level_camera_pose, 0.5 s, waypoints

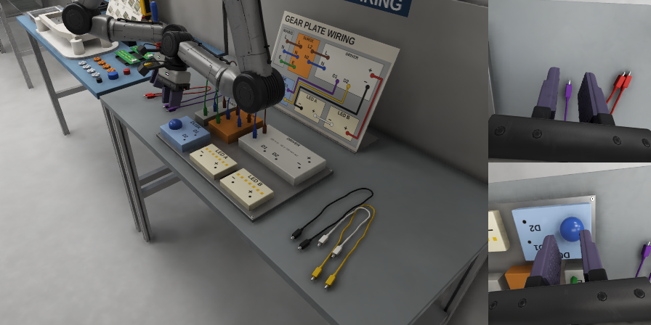R -235 579 1049, -21 96 -20, -69 0 72, 26. L -312 601 1222, -44 86 -25, -49 1 87, 26. Base. Camera 714, -1 62 79, 100 1 0
R441645512479596480431500572026 L422650555456586475451501587026 B500500500

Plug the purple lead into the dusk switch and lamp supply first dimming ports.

R432649524466591476443500582026 L425664575433562459448501586026
